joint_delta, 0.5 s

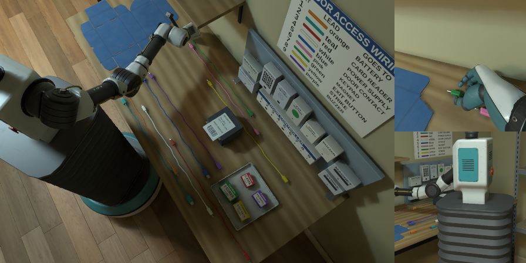R joints 43 0 48 9 -42 36, 717 -181 30, 27 50 -82, 88 -47 0, 13, tips 14 27 124, 15 67 125, 7 43 72, -10 40 64, -21 39 58. Torso joints 401. Base. Camera -100 -755 1216, 29 21 -93, 48 -87 -5

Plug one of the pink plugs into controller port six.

R494501543497464506497t500501500i500499500m500500502r500501502l500500501 B500500500
